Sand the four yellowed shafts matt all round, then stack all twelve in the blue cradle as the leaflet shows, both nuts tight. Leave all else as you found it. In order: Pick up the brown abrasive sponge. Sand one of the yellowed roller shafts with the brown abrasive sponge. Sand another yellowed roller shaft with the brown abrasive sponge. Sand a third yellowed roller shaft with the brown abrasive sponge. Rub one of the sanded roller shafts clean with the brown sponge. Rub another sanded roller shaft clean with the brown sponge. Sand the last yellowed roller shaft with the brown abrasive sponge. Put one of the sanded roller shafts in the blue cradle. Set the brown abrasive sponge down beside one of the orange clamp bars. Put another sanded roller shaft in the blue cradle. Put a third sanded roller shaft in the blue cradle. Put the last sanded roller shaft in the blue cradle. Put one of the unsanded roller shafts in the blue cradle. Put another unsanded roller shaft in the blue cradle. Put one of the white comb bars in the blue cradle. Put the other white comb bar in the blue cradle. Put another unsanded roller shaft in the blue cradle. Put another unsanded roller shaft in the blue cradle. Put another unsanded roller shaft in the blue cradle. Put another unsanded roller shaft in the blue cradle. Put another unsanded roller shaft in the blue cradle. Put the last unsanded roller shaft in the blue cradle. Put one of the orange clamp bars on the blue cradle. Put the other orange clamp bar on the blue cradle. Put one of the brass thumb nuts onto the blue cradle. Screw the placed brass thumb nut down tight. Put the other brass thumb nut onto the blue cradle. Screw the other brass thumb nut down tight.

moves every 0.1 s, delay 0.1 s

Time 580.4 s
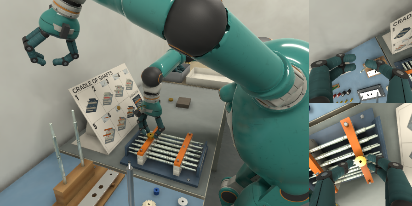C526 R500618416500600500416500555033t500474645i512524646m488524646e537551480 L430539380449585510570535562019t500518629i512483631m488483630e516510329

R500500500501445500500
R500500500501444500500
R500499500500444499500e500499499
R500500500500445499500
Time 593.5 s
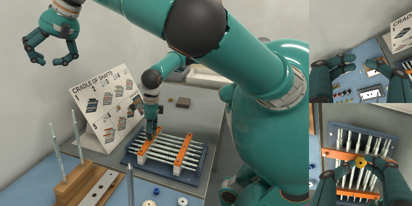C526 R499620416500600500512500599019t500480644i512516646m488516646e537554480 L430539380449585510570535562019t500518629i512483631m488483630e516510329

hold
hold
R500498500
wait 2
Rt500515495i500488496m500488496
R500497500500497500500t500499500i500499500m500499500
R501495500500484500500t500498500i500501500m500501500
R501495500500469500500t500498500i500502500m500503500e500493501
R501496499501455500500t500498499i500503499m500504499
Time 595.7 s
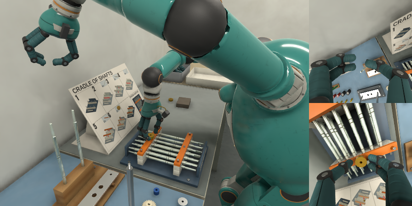C526 R500618416500600500452500412035t500473645i512526647m488526646e537553481 L430539380449585510570535562019t500518629i512483631m488483630e516510329

R500500500501440499500
R500500500501441499500e500499500
R500500500501440499500
R500500500501440500500
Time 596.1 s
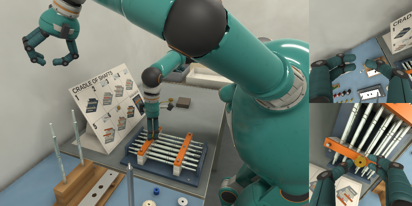C526 R500618416500600500538500408035t500473645i512526647m488526646e537553480 L430539380449585510570535562019t500518629i512483631m488483630e516510329

R500500500500440500500e500499500
R500500500500440499500
R500500500501441499500
R500501500501440500500
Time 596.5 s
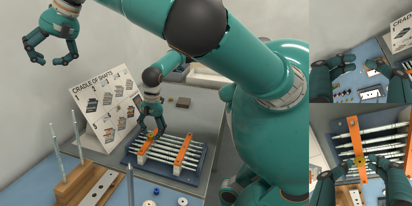C526 R500618416500600500596500472035t500473645i512526647m488526646e537553480 L430538380449585510570535562019t500518629i512483631m488483630e516510329

R500499500501440500500e500498500
R500499500501440500500
R500500500500444500500
R500503500500465499500
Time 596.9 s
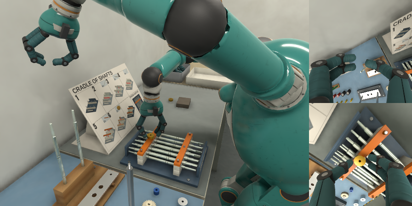C526 R500618416500600500582500558035t500473645i512526647m488526646e537553481 L430538380449585510570535562019t500518629i512483631m488483630e516510329

R500503500t500504500i500496500m500496500
R500503500500498500500t500508500i500493500m500493500
Rt500508498i500494499m500494499
R500501500t500501500i500498500m500498500
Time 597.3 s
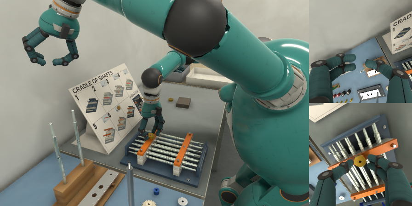C526 R500620416500600500568500573027t500477646i512522647m488522647e537554481 L430539380449585510570535562019t500518629i512483631m488483630e516510329

R500501500500505500500t500499500i500495500m500495500
R501501501500525500500e499497500
R501500500500546500500t500499500
R500500500500556501500t500510497i500495498m500495498
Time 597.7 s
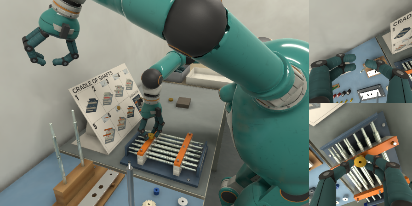C526 R500620416500600500584500554025t500476646i512518647m488517646e537553480 L430539380449585510570535562019t500518629i512483631m488483630e516510329

R500500500499557501500t500523491i500488495m500488495e500499500
R500500500499558500500t500532484i500481491m500480490
R500499500499558500500t500532484i500480491m500479490
R501499500499559500500i500479491m500478490
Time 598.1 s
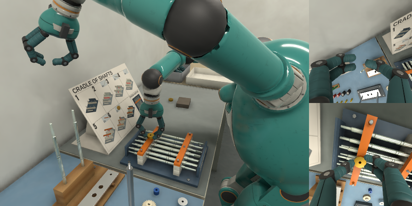C526 R499620416500600500596500471019t500479645i512516646m488515645e537554480 L430539380449585510570535562019t500518629i512483631m488483630e516510329

R502499500500559500500e500498500
R502499500500558500500
R502499500499558501500t500530485
R502499500499558501500e500499501
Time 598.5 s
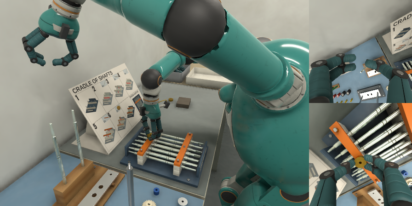C526 R499620416500600500540500408019t500479645i512516646m488515645e537554481 L430539380449585510570535562019t500518629i512483631m488483630e516510329

R502499500499558500500
R502499500499558500500
R503499499499558500500e500499500
R503499499499558500500t500528486i500480491m500479490
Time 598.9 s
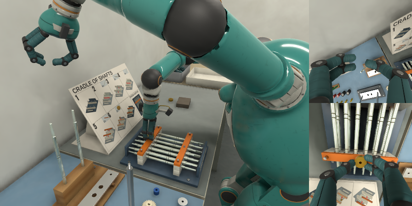C526 R499620416500600500465500406019t500480645i512516646m488516646e537554481 L430539380449585510570535562019t500518629i512483631m488483630e516510329

R502499499499558500500
R502499499499558500500t500527487m500479491e500499499
R502499499499558500500
R502499499499558500500
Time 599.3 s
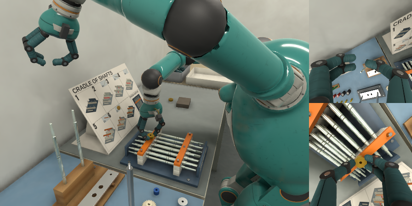C526 R499620416500600500403500476019t500480644i512517646m488516646e538554481 L430538380449585510570535562019t500518629i512483631m488483630e516510329

R502499498499558500500e499500499
R501499498499558500500
R501499499499558500500
R501499499499558500500e500499499
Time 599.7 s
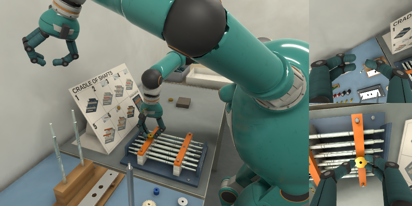C526 R500620416500600500419500559019t500480644i512517646m488516646e537555481 L430539380449585510570535562019t500518629i512483631m488483630e516510329

R501499499500558501500
R501499499500558501500
R501499500499554500500
R501499500499534500500
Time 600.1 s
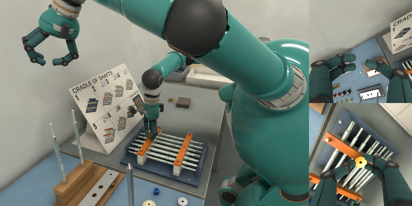C526 R500620416500600500492500600019t500480644i512517646m488516646e538555480 L430539380449585510570535562019t500518629i512483631m488483630e516510329

R501499500500513500500
hold
hold
R501498500t500520492i500484494m500484494
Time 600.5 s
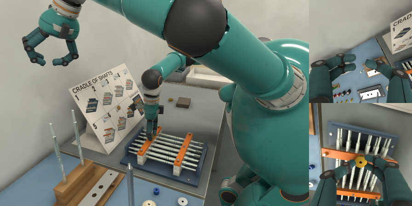C526 R500620416500600500513500599019t500480644i512517646m488516646e538556480 L430539380449585510570535562019t500518629i512483631m488483630e516510329

R501497500500496500500t500507498i500494498m500494498e499495501
R501496500500483500500t500499500i500501500m500501500e499494501
R500494500500469500500t500498500i500502500m500502500e500495501
R500494500500456500500t500497500i500503500m500503500e500496501
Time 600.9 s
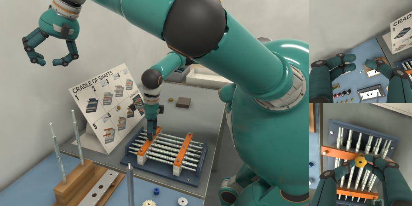C526 R500620416500600500497500600023t500478645i512519647m488517646e537554481 L430539380449585510570535562019t500518629i512483631m488483630e516510329

R500498500500448499500t500497500i500503500m500504500e500498501
R500501500501445499500t500496500i500506500m500507500
R499500500501445500500
R500500500500445500500m500505500
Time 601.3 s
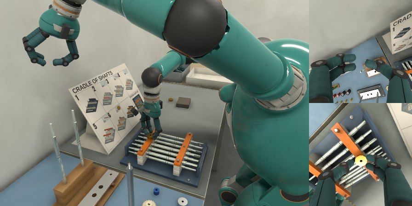C526 R500618416500600500428500570031t500475645i512523647m488522646e537554481 L430539380449585510570535562019t500518629i512483631m488483630e516510329

R500500500500445499500e500498500
R500500501501444499500
R500500500501444500500
R500501500501445500500
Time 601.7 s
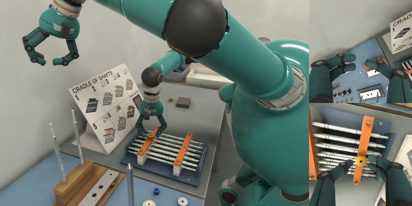C526 R500618416500600500400500494035t500474645i512526646m488526646e537554481 L430538380449585510570535562019t500518629i512483631m488483630e516510329

R500500500501445500500e500498500
R500499500501445499500
R500499500501445499500
R500500500500445499500
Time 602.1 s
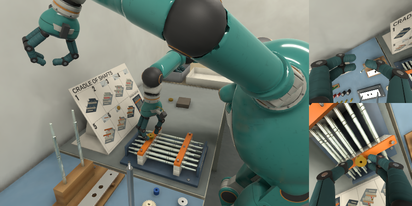C526 R500618416500600500437500423035t500474645i512526646m488526646e537553480 L430538380449585510570535562019t500518629i512483631m488483630e516510329

R500500500500445499500e500498501
R500500500501444500500
R500500500501445500500
R500500500501445499500
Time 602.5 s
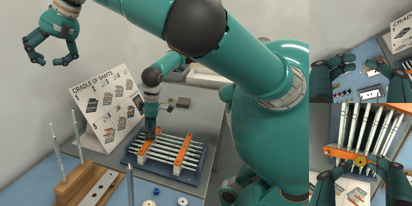C526 R500618416500600500514500401035t500474645i512526646m488526646e537553481 L430539380449585510570535562019t500518629i512483631m488483630e516510329

R500500500501445499500e501498500
R500500500500445500500
R500500500500445500500
R500501500501444499500
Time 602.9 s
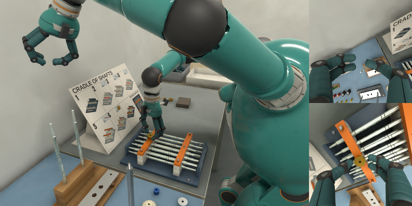C526 R500618416500600500582500443035t500474645i512526646m488526646e537553481 L430538380449585510570535562019t500518629i512483631m488483630e516510329

R500500500501444500500e499497499
R500500500501445500500
R500499500501445500500
R500500500501445499500
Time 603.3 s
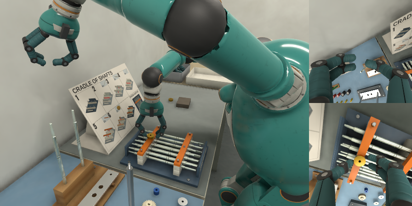C526 R500618416500600500597500523035t500474645i512526646m488526646e537553481 L430539380449585510570535562019t500518629i512483631m488483630e516510329

R500501500500448499500
R500502500500467500500e500499500
R500503500t500503500i500496500m500496500
R500502500500498500500t500507500i500493500m500493500
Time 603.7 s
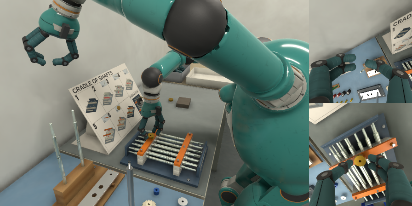C526 R500619416500600500568500574035t500474645i512526646m488526646e537553481 L430538380449585510570535562019t500518629i512483631m488483630e516510329

R500503500t500508498i500494499m500494499
Rt500499500i500498500m500498500
R500501501500505500500i500496500m500496500
R500501501500525500500i500501501
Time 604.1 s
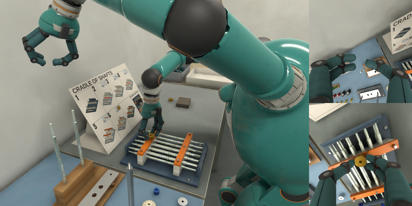C526 R500620416500600500567500574025t500478645i512520646m488520646e537553480 L430539380449585510570535562019t500518629i512483631m488483630e516510329

R500500500500546500500i500501500m500496500
R500500500499556501500t500506499i500496499m500496499e499498500
R500500500499558501500t500519493i500485494m500488495
R500499500499558500500t500530486i500476490m500479490
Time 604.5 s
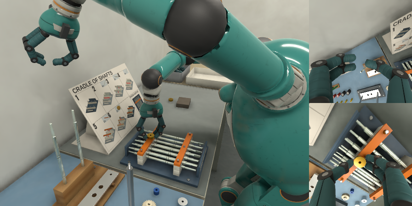C526 R500620416500600500599500515024t500477645i512518646m488517646e537554481 L430539380449585510570535562019t500518629i512483631m488483630e516510329

R501500500499559500500t500531484i500477490m500477489
R501499500500558500500m500477490e500498499
R501499500500558500500i500478490m500477490
R501499500499559501500
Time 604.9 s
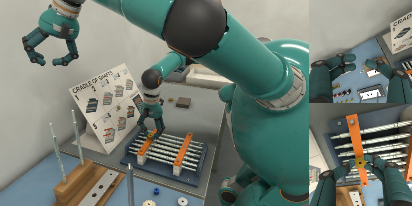C526 R499620416500600500575500434019t500479644i512515645m488515645e537554480 L430539380449585510570535562019t500518629i512483631m488483630e516510329

R501499500499559501500e500499501
R501499500499558500500
R501499500500558500500
R502499500500559500500e500499500
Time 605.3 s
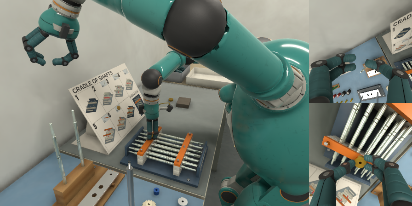C526 R499620416500600500498500400019t500480644i512516645m488515645e537555480 L430538380449585510570535562019t500518629i512483631m488483630e516510329

R502499500499558501500
R502499500499558501500
R502499500499554500500
R501499500500534500500e500498499
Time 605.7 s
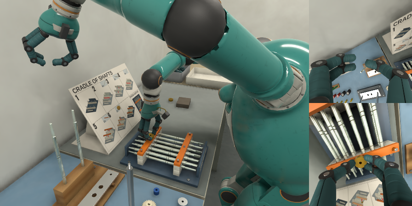C526 R499620416499600500429500429019t500480644i512516645m488516646e537555481 L430539380449585510570535562019t500518629i512483631m488483630e516510329

R501499499500512500500
hold
hold
R501499500500524500500
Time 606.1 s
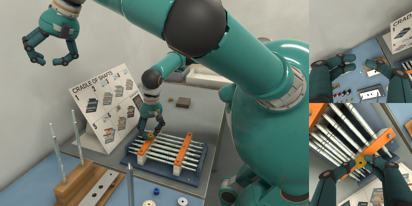C526 R499620416500600500411500454019t500480644i512516645m488516646e537555481 L430538380449585510570535562019t500518629i512483631m488483630e516510329

R501499500499548500500
R501499499499557500500e500499500
R501499499499554500500
R501499499500534500500
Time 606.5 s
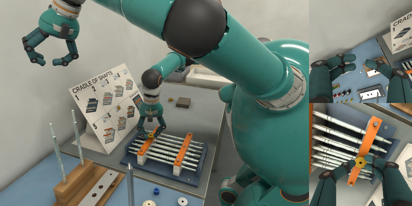C526 R499620416500600500400500509019t500480644i512516645m488516646e537555481 L430539380449585510570535562019t500518629i512483631m488483630e516510329

R501499500500513500500
Rt500528486i500476489m500476488
hold
R501499499500503500500
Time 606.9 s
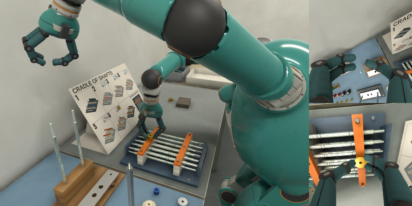C526 R499620416500600500408500539019t500480644i512516645m488516646e537555481 L430539380449585510570535562019t500518629i512483631m488483630e516510329

R501499499499523500500
R501499500499545500500
R501499500499556500500e500499500
R501499499500554500500
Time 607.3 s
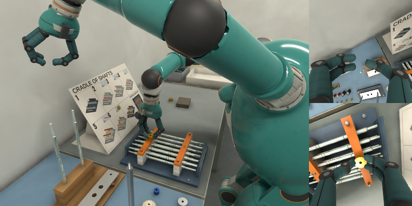C526 R499620416500600500434500575019t500480644i512516645m488516645e537556481 L430539380449585510570535562019t500518629i512483631m488483630e516510329

R501499499500534500500
hold
R501498500500502500500
hold
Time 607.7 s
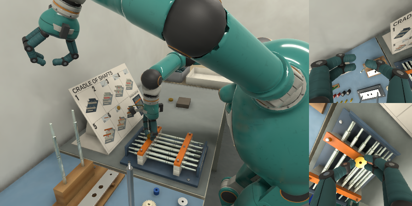C526 R499620416500600500470500595019t500480644i512516645m488516645e537556480 L430539380449585510570535562019t500518629i512483631m488483630e516510329

hold
R501499500499513500500
R501499500499526501500
R501499500500531500500
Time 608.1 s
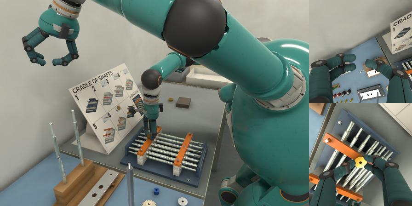C526 R499620416500600500478500597019t500480644i512516645m488516645e537556481 L430539380449585510570535562019t500518629i512483631m488483630e516510329

R501499500500529500500e500497499
R501498500500518500500
R501498500500507500500
hold
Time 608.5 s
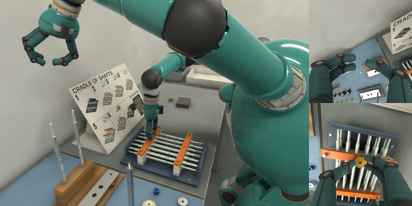C526 R499620416500600500517499599019t500480644i512516645m488515645e538556480 L430539380449585510570535562019t500518629i512483631m488483630e516510329

hold
Rt500522491i500482493m500482493
R501497500499496500500t500508498i500494498m500494498
R500495500500484500500t500499500i500501500m500501500
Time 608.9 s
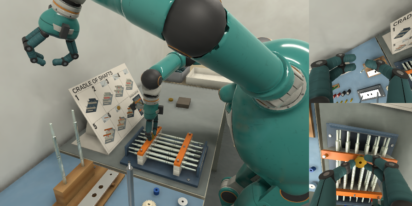C526 R499620416500600500517500599019t500479644i512516646m488516646e538556480 L430539380449585510570535562019t500518629i512483631m488483630e516510329

R500494500500469500500t500498500i500502500m500502500
R500495500500455500500t500498499i500503499m500503499
R499498500501445500500t500497500i500503500m500503500
R499501500501441499500t500498500i500506500m500506500e500497499
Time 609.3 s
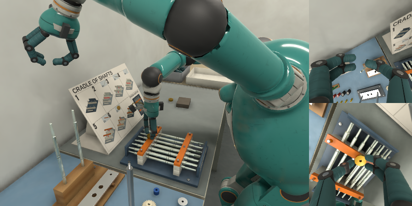C526 R499618416500600500455500589025t500476644i512519645m488519645e538555481 L430538380449585510570535562019t500518629i512483631m488483630e516510329

R500500500501441499500t500498501m500506501
R500500501501441500500t500498501i500504501m500505501
R500500500500440500500i500503501
R500500500501440499500m500502501e500498500
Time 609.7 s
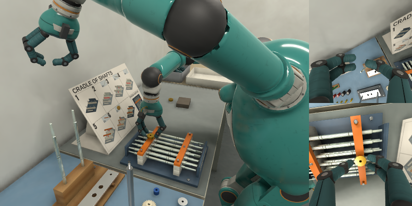C526 R499618416500600500402500521033t500474645i512525646m488524646e537555481 L430539380449585510570535562019t500518629i512483631m488483630e516510329

R500500500501440499500
R500500500501441499500t500499500m500501500
R500500500500441500500e500498500
R500500500500440500500
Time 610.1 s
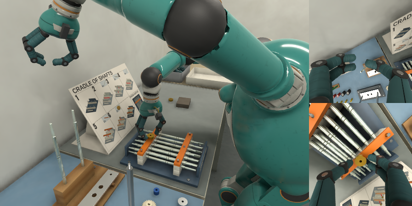C526 R499619416500600500422500437035t500473645i512525647m488525647e537554481 L430538380449585510570535562019t500518629i512483631m488483630e516510329

R499499500501440500500
R500500500501440499500
R500500500501445499500e500498500
R500502500501465500500
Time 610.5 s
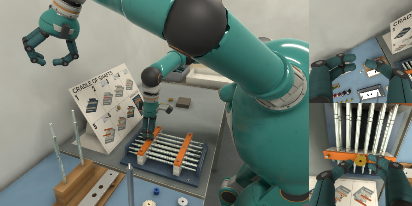C526 R499619416500600500498500400035t500473645i512525647m488525647e537554480 L430539380449585510570535562019t500518629i512483631m488483630e516510329

R500503500500487500500t500503500i500495500m500496500
R500503500t500511500m500490500
R500502500i500495500m500495500
R500501500t500504500i500495500m500495500
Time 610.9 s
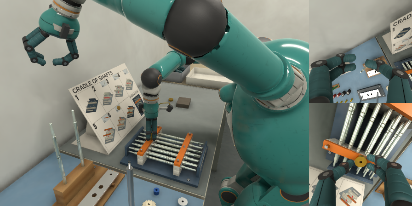C526 R499620416500600500509500400024t500479646i512521647m488520647e537554481 L430538380449585510570535562019t500518629i512483631m488483630e516510329

R500501499500504500500t500498500i500495500m500499500
R500501499500520500500t500506498i500496499m500495499
R500501500500537500500t500520492i500488495m500487495
R500500500499545501500t500529487i500483493m500480492e500499501
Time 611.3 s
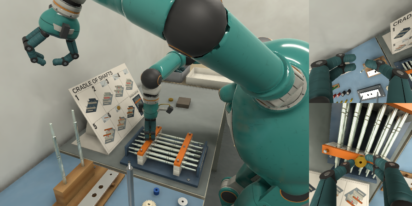C526 R499620416501600500481500402021t500480645i512518646m488518647e537555480 L430539380449585510570535562019t500518629i512483631m488483630e516510329

R500500499499543501500t500526488m500482492
R500499499500527500500t500527487i500483493m500481492
R499499499500510500500i500482493
Rt500526488i500483493
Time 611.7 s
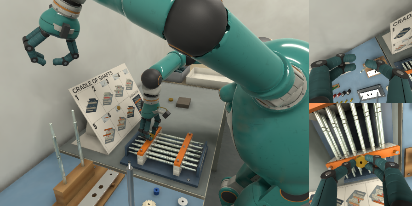C526 R499620416500600500443501418019t500481645i512518646m488517646e538555480 L430539380449585510570535562019t500518629i512483631m488483630e516510329

Rt500525488
R499499499500503500500
R499499499500523500500t500524489i500484494m500482493
R499499499499546501500e500499501
